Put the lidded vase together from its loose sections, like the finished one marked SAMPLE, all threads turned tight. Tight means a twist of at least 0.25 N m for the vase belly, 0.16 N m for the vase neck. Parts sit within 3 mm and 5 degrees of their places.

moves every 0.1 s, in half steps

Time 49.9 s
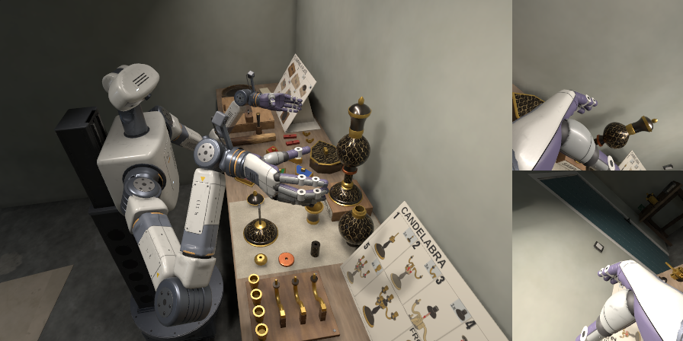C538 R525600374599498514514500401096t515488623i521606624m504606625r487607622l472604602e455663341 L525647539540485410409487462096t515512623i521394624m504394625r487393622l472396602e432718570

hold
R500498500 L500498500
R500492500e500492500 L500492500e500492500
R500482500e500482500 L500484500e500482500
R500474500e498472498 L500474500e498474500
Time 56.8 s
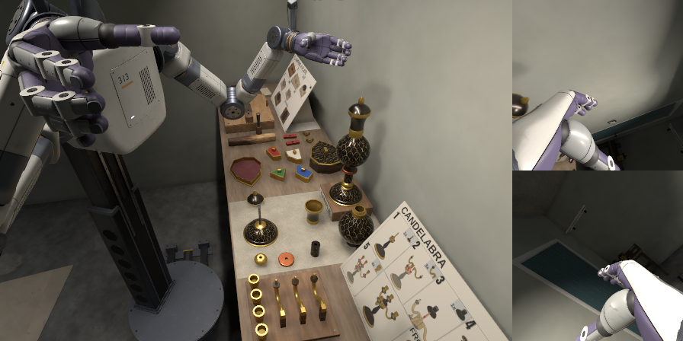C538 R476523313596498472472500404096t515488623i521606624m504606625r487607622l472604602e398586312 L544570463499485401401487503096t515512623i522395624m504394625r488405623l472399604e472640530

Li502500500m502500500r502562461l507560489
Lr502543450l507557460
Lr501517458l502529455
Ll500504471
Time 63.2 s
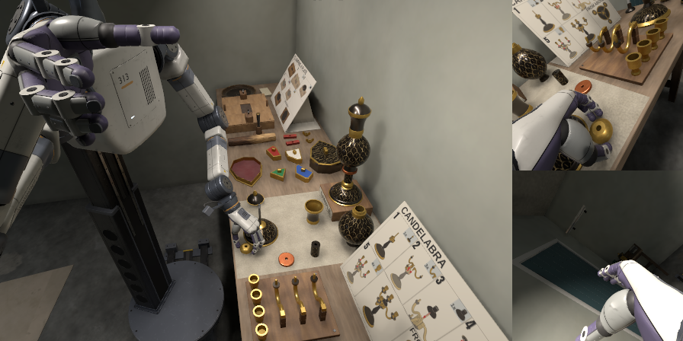C538 R476523313596498472472500404096t515488623i521606624m504606625r487607622l472604602e398586312 L483719421495597477409505540043t515481624i524423625m506424625r490460565l479461559e452654523

hold
Li500497500
hold
Lt500495500i500505499m500504500
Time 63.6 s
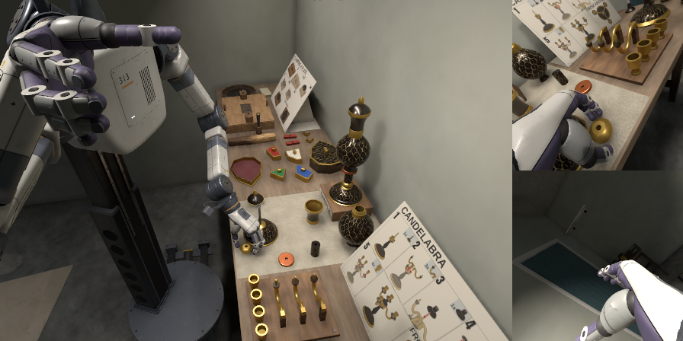C538 R476523313596498472472500404096t515488623i521606624m504606625r487607622l472604602e398586312 L483719421495597477409505540050t515486624i524420625m506421625r490460566l479461560e452654523

Li500505500l500500499
Lt500495500i500505500m500504500
Lt500496500i500504500m500504500
Lt500497500i500505500m500504500
Lt500501500i500499500m500504500
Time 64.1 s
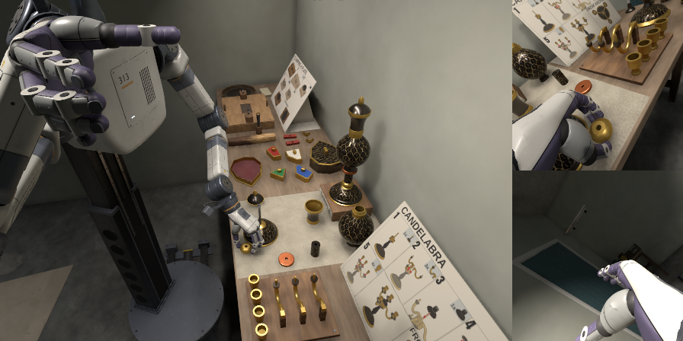C538 R476523313596498472472500404096t515488623i521606624m504606625r487607622l472604602e398586312 L483719421495597477409505540039t515481624i524427625m506427625r490460566l479461559e452654523

Lt500497500i500501500m501500500r500500499
Lt500490498i500504499m500502499r500500497l500500498
Lt501484497i499508499m500505499l501500497
Lt501489498i499505499m500505499r500500497
L500488500t501489498i499507499m500506499r500500497l501499497
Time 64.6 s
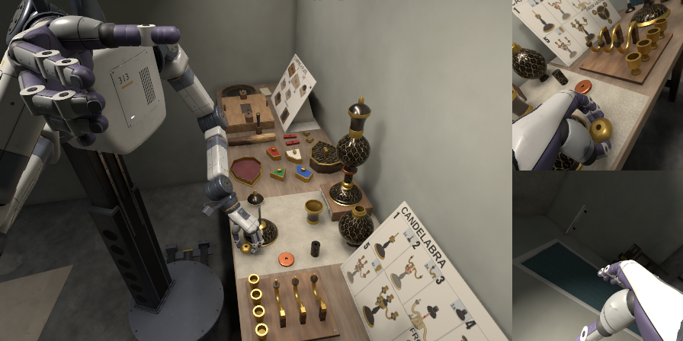C538 R476523313596498472472500404096t515488623i521606624m504606625r487607622l472604602e398586312 L483719421495597477409505540037t515479624i524427625m506427625r490460563l479461557e452655523

L500468500500498500500r500500497
L502436502500494500500r500500497l500500498
L501402506500488500500r500500497l500500498e512490512
L502378510500482500500t501487498m500506498l500500498e514492508
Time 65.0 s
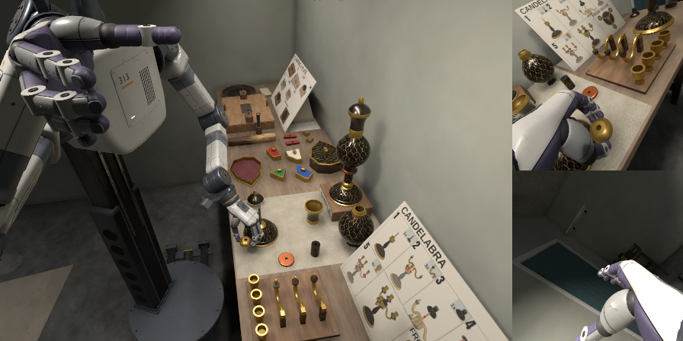C538 R476523313596498472472500404096t515488623i521606624m504606625r487607622l472604602e398586312 L483708421496597477407505537037t515479624i524427625m506427625r491460560l479460554e453654525

L503368514500476500500t501485497i499508499m500507498r500499497l500499498e510496500
L511370524500472500500t502483496i499509498m500508497l500499498e509498494
L522374539500470500500e512494498
L535404556500472500500r499499499l500499499e513490514
